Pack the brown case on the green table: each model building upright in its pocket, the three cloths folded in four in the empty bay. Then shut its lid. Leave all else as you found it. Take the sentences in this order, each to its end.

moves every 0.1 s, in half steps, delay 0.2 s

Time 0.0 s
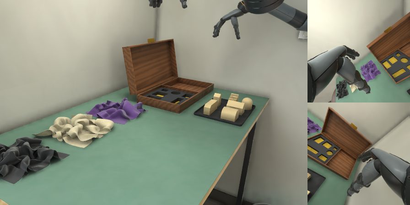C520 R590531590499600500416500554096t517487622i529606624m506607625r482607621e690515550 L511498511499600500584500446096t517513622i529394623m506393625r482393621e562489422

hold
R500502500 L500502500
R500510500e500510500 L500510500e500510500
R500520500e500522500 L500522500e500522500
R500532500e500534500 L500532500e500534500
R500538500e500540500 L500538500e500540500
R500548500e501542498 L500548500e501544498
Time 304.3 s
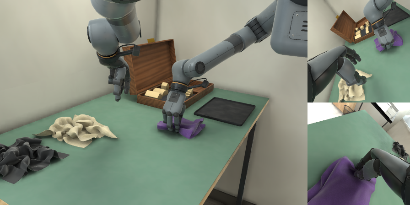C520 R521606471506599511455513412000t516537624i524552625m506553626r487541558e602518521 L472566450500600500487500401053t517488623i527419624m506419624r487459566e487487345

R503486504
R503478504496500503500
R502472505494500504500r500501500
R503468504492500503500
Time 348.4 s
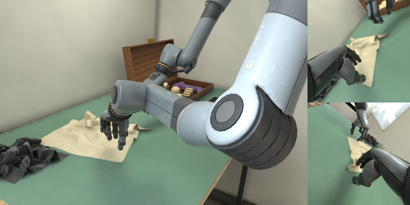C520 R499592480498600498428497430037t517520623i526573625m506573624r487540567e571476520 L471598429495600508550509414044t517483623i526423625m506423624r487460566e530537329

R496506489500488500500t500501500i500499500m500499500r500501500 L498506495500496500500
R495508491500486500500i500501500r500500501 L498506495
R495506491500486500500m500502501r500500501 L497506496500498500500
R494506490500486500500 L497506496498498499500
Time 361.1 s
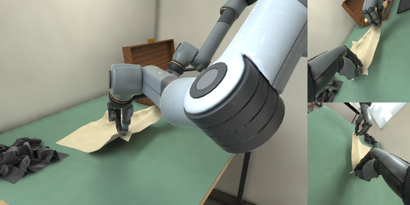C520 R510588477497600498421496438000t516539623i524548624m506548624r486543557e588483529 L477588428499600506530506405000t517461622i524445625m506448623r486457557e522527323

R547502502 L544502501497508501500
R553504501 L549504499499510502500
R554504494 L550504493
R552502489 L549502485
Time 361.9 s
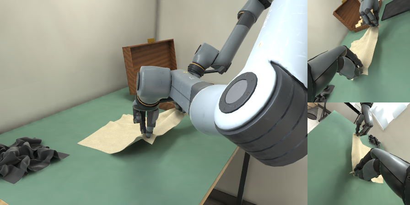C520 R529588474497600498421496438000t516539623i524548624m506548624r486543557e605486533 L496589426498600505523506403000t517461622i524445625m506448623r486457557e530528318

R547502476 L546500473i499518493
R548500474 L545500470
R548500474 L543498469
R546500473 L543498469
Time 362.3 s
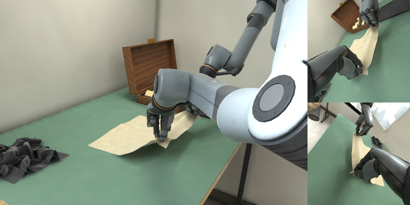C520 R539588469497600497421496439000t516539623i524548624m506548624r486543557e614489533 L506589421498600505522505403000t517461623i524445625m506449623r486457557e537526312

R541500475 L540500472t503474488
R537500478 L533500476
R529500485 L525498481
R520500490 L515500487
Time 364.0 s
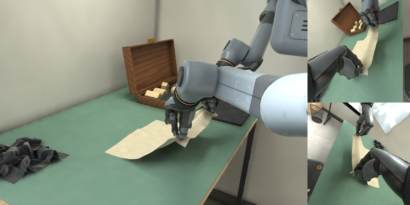C520 R550580461498600498421497439000t516539623i524548624m506548624r486543557e624488532 L518582412499600505522505403000t517461623i524445625m506449623r486457557e547518303

R462508520 L461508517
R467508518 L466508515
R476504513 L475506510
R489502508 L487502505
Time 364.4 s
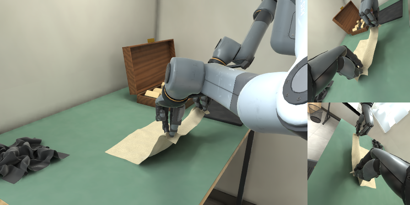C520 R543581464498600498421497438000t516539623i524548624m506548624r486543557e619487533 L511582416499600505522505403000t517461623i524445625m506449623r486457557e541519305

hold
hold
hold
R494504504 L493504501
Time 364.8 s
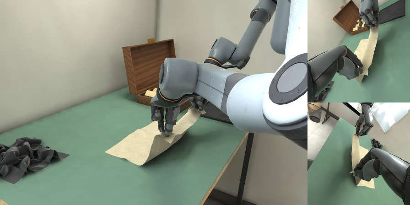C520 R541581465498600498421497438000t516539623i524548624m506548624r486543557e617486533 L508582417499600505522505403000t517461623i524445625m506449623r486457557e538520307

R489508506 L489508506
R482512509 L482512509
R478516514 L477514511
R473516516 L470516512
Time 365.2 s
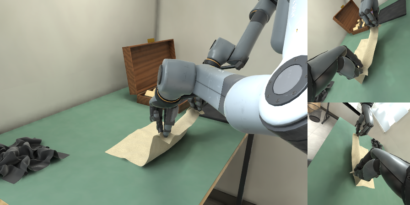C520 R539582466498600498421497438000t516539623i524548624m506548624r486543557e616487533 L507583418499600505522505403000t517461623i524445625m506449623r486457557e538521307

R467516518499502502500 L466516515
R466514521 L465514519
R467512522 L466512520
R466510521502500501500 L465512519
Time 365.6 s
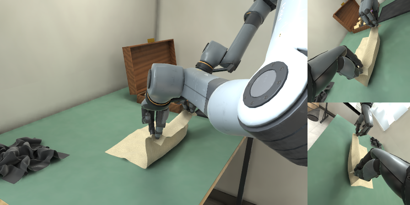C520 R533586469498600497421497439000t516539623i524548624m506548624r486543557e611488533 L501587421499600505522505403000t517461623i524445625m506449623r486457557e534523311

R466512521 L465512519
R467516522 L466516520
R468520520 L467520518
R471522519 L467522518
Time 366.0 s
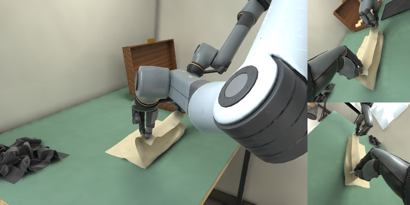C520 R526588473498600498421497439000t516539623i524548624m506548624r486543557e605488532 L493589425499600505522505403000t517461623i524445625m506449623r486457557e529526316

R471522519 L468522516
R471524519 L471524515
R474526519 L473526516499502502500
R477524516 L476526513
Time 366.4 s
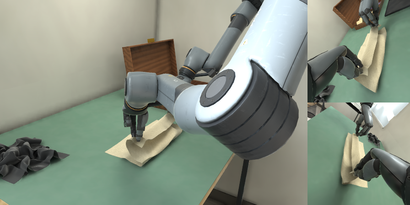C520 R519593477498600498421497439000t516539623i524548624m506548624r486543557e599489531 L487594429499600505523505403000t517461623i524445625m506449623r486457557e525528322

R482522514 L480522510
R486518511 L485518508
R491512509 L489512506
R496506505
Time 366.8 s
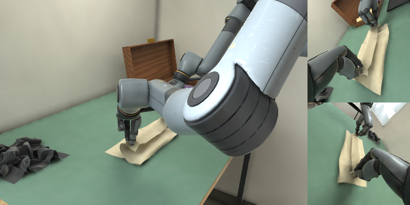C520 R515598480498600498421497439000t516539623i524548624m506548624r486543557e594492529 L482599432498600505522505403000t517461623i524445625m506449623r486457557e522530327

hold
hold
hold
R499504502t504524490i499490496m500490494 L498504499t503478491i499514494m500507496r500500501
R499508502t502505497i500505500m500506498r500498504 L500508500t501495497i500500498m500494500r500501504
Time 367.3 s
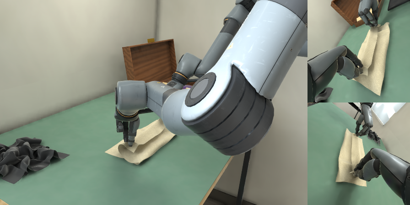C520 R514599480498600498421497439000t516539623i524548624m506548624r486543557e592492529 L481600433498600505522505403000t517461623i524445625m506449623r486457557e521531328

R500508500t501485500i502523502m500525502r500499505 L499508502t500516501i501485500m500483501r500502508
R499506497t500476501i502526501m500528501r500497507 L500506500t500524501i502481500m500479501r500500507
Rt500475501i502521500m500522500r500498507 Lt499524501i502483500m500480501r500501505
Rt500486500i501512499r500499505 L502502501t500513500i501488499r500501503
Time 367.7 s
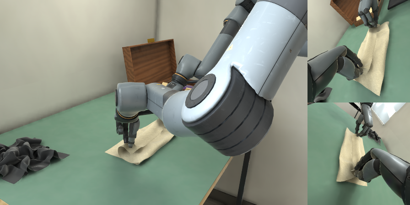C520 R514600481498600498421497439011t517534623i525561626m506562625r487542561e592493529 L481601433498600505522505403012t517466623i525438625m506439624r487459562e522531328

Rt500496500 Lt500504500
Li500497500
hold
hold
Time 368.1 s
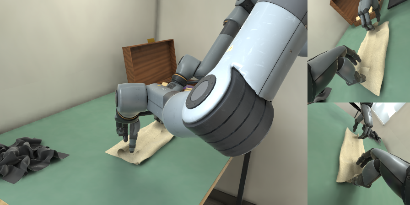C520 R514601480498600498421497439046t517516624i526578625m506578624r487540567e592494528 L481602433498600505522505403046t517485623i526422624m506423624r487460566e522532329

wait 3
R500498500t500495500i500504500m500504501 L500492500t500505500i501495500m500494500
R500494500t500489500i501510500m500510501 L500486500t500511500i501489500m500489500
R500490500t500489500i501510500m500510500 L498478499m500489500
R500486500 L498472499
R500482500 L502468501
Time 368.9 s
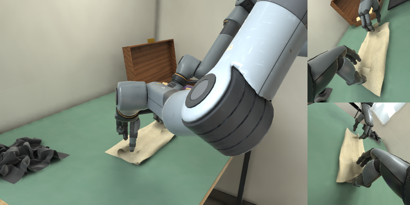C520 R514600480498600498421497439054t517512624i527582625m506582625r487540567e592494529 L481600433498600505522505403055t517489624i527418625m506417624r487460566e521531328

R500478500 L504470500500504500500
R500478500 L508482497500510500500
R499476497 L510496498498516499500
R502482496500498500500 L510504498498518499500
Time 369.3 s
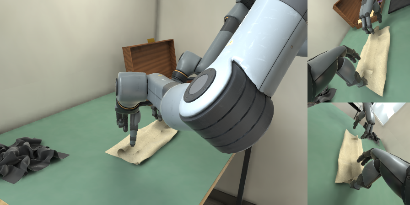C520 R514596480498600498421497439068t517504624i527588625m506589624r487540567e593490529 L482594433498600505521505402067t517495624i527412625m506411624r487460566e520529327

R503488495 L510502498498518499500
R504494491500494500500 L511502496498518499500
R507500486501492498500 L512502497500518500500
R506502483501492498500 L512504499500518500500
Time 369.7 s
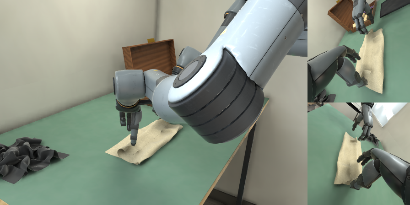C520 R514593480498600498422497438068t517504624i527588625m506589624r487540567e593487530 L484594432499600504508504400068t517495624i527412625m506411624r487460566e516525326

R506504483500492500500 L511504496498520499500
R508502484500492500500 L510502498498520499500
R509504485501492498500 L512502499498518499500
R507504486501492498500 L512502497498518499500
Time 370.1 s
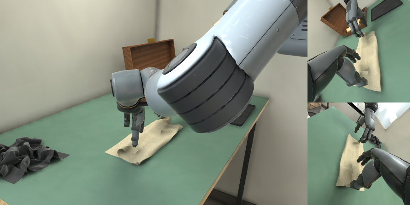C520 R515593476498600498425498433068t517504624i527588625m506589624r487540567e590486529 L486594432499600503494503400068t517495624i527412625m506411624r487460566e513522327

R505504485500490500500 L511502496498518499500
R507504486502490501500 L510502498498518499500
R507502486503492499500 L512504499498518499500
R508502484501492498500 L512502499500518500500
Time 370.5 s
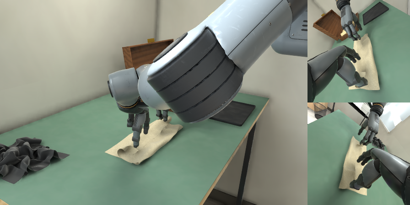C520 R517594473499600499430498429068t517504624i527588625m506589624r487540567e588485529 L488595431500600502480502402068t517495624i527412625m506411624r487460566e510520328

R506504483500492500500 L512502499500518500500
R507504486500492500500 L510502498498518499500
R506502487501494498500 L510502498498516499500
R505502489501494498500 L510502498498514499500
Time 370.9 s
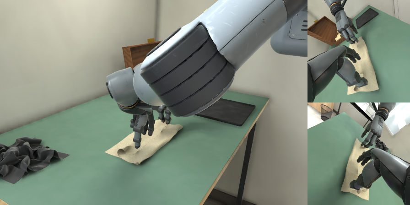C520 R519594470499600500435499424068t517504624i527588625m506589624r487540567e585485528 L491595431500600501467501406068t517495624i527412625m506411624r487460566e508519329

R505502489500494500500 L507502499500510500500
R503502493500496500500 L504502500500508500500
R503500495 L504502500500506500500
hold
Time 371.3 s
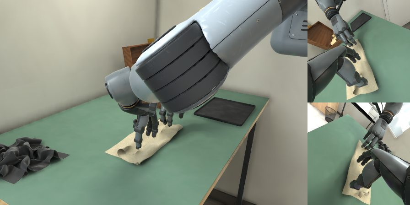C520 R520595467500600500439500421068t517504624i527588625m506589624r487540567e583484527 L493596431500600500457500410068t517495624i527412625m506411624r487460566e506518331

hold
hold
R498504499 L500502500
R498508499 L500508500
R496514498 L499514502
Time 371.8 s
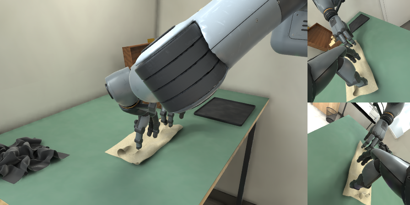C520 R520595467500600500439500421068t517504624i527588625m506589624r487540567e583484527 L493596431500600500455500411068t517495624i527412625m506411624r487460566e506519331

R494518499 L498518504
R494520499500498500500 L498520504
R494522499 L498524504
R495524497 L498524504
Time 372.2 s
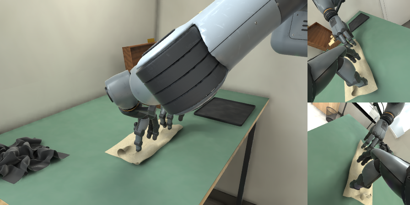C520 R519598466500600500439500421068t517504624i527588625m506589624r487540567e582486526 L493599431500600500455500411068t517495624i527412625m506411624r487460566e506520332

R494524499 L496522503
R493524501 L495520506
R493522501 L490516506
R486514507 L487508509
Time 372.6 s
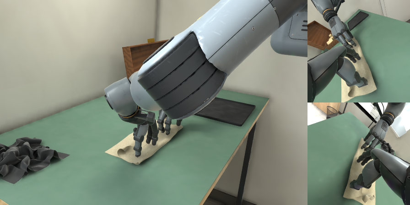C520 R518603466500600500440500420068t517504624i527588625m506589624r487540567e580490524 L492604432500600500455500411068t517495624i527412625m506411624r487460566e507522335

R481506511 L481502513
R481500513 L478500514
R478498514 L480500515
R478498514 L481500513
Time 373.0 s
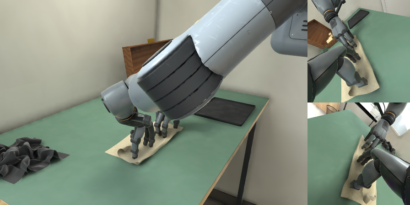C520 R515606467500600500440500420068t517504624i527588625m506589624r487540567e577492522 L489606434500600500455500411068t517495624i527412625m506411624r487460566e506524338

R480498515 L479498512
R480498515 L479500512
R478498514 L478500514
R478500514 L480500515
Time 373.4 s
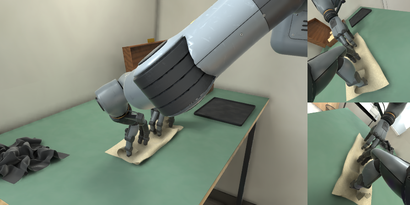C520 R510606470500600500440500420068t517504624i527588625m506589624r487540567e573490520 L485606437500600500455500411068t517495624i527412625m506411624r487460566e505524342

R480498515 L481500513
R480498515 L479498512
R480498515 L479498512
R480500515 L480500515
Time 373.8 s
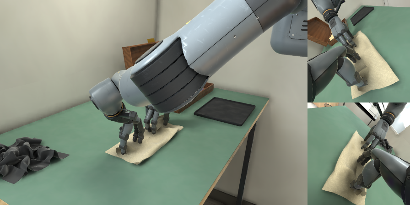C520 R506606473500600500440500420068t517504624i527588625m506589624r487540567e568488517 L480606440500600500455500411068t517495624i527412625m506411624r487460566e503525347

R482500516 L478500514
R481498517 L479500512
R481498517 L477500511499500502500
R482500516 L477500511
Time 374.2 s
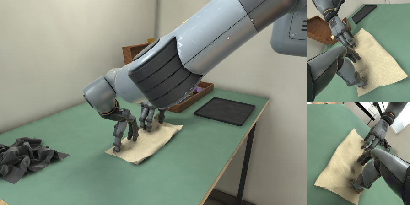C520 R502606477500600500440500420068t517504624i527588625m506589624r487540567e565487515 L476606443500600500455500411068t517495624i527412625m506411624r487460566e502525351

R482500516 L479500512
R481498517 L479498512
R480498515 L479500512
R480498515501500503500e497512496 L477500511
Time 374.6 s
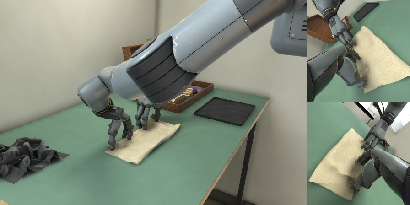C520 R497606480500600500440500420068t517504624i527588625m506589624r487540567e562487512 L471606445500600500455500411068t517495624i527411625m506411624r487460566e501525356

R482498516e501512498 L479498512
R486494516e501502498 L485494508
R491488509e500494500 L489486506
R496480505e503492508 L493482501
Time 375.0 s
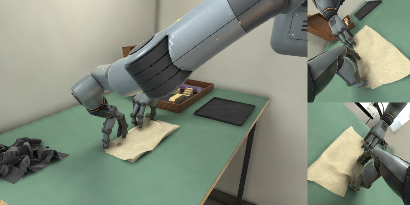C520 R493606484499600500440500420068t517504624i527588625m506589624r487540567e561488510 L466606448500600500455500411068t517495624i527411625m506411624r487460566e500524362

R499476502e506482510 L495478497
R499476502e506484510 L496476498
R499480502e506486507 L498478499
R499486502e505488504 L498486499
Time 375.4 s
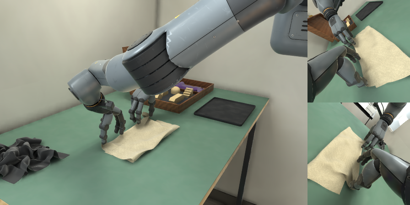C520 R492602485499600500440500420068t517504624i527588625m506589624r487540567e561486511 L464603448500600500455500411068t517495624i527411625m506411624r487460566e499523361

R499490502e501494503 L498490499
R500494500
hold
hold
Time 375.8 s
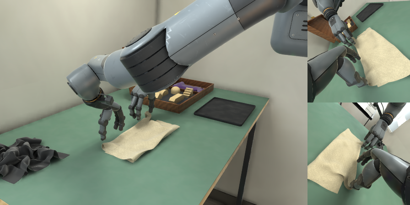C520 R491599486499600501440500420068t517504624i527588625m506589624r487540567e562484513 L464599448500600500455500411068t517495624i527411625m506411624r487460566e498522360

hold
hold
R510492502501500498500 L502492490498502499500
R520484505 L505484480497504501500
R528478506 L506478472
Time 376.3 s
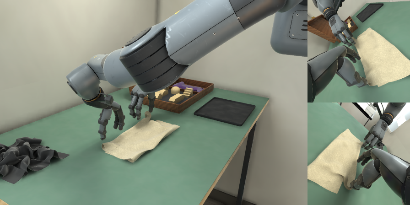C520 R492598486500600500440500420068t517504624i527588625m506589624r487540567e562484513 L464599448500600500455500411068t517495624i527411625m506411624r487460566e498521360

R533474505501500498500 L509476467497504501500
R535472505 L509474467497504501500
R533474505502500496500 L508474468497504501500e495480464
R528476506 L506478472498504499500
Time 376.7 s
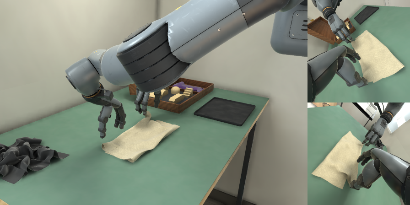C520 R498593487500600502440501420068t517504624i527588625m506589624r487540567e566478516 L465594442499600498452498412068t517495624i527411625m506411624r487460566e497519354

R522480506501500498500 L506482478498504499500
R514490504 L504490486
hold
hold
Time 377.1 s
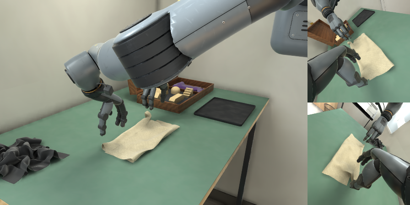C520 R503589488502600503440503420068t517504624i527588625m506589624r487540567e570471520 L466589436498600497450496413068t517495624i527411625m506411624r487460566e497516347

hold
hold
R511506496503500499500 L507506494499500502500
R520514494 L516512485
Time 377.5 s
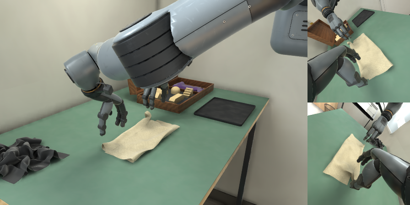C520 R504589489502600503440503420068t517504624i527588625m506589624r487540567e570471520 L466589436498600497450496413068t517495624i527411625m506411624r487460566e497516346

R533520491504500497500 L524520478496500503500
R540524490504498495500 L528524473495500502500
R543528489504498495500 L530526470495500502500
R540530490506498496500 L529528472495500502500
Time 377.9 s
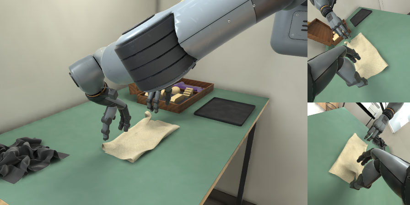C520 R509592487503600505440506420068t517504624i527588625m506589624r487540567e572472521 L470593432497600495450494414068t517495624i527411625m506411624r487460566e498516343

R536534490 L524532476496500503500
R528536491503500499500 L520534481496500503500
R518534495501500498500 L513532491
R508528497 L509528495
